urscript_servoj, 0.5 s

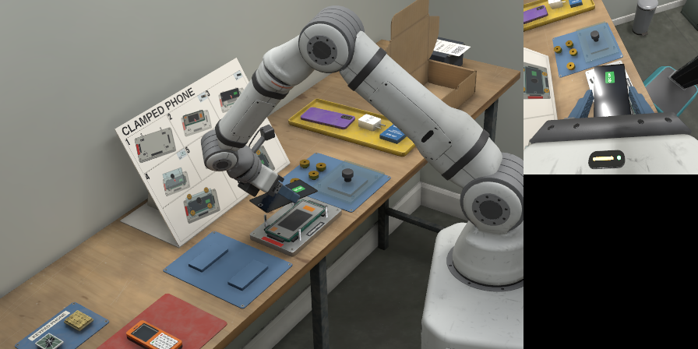R joints 9 45 99 -40 67 -36, 518 -208 109, -43 -52 -74, -79 62 2, 66. Torso joints 541. Base. Camera 68 1346 1175, 26 -81 -53, -96 -26 -7
servoj([0.1645, 0.7811, 1.7200, -0.6895, 1.1663, -0.6222])
rq_move(103)
set_torso([0.541])
set_base([0.000, 0.000, 0.0000])

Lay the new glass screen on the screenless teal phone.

servoj([0.1623, 0.8363, 1.8912, -0.9905, 0.9567, -0.5124])
rq_move(117)
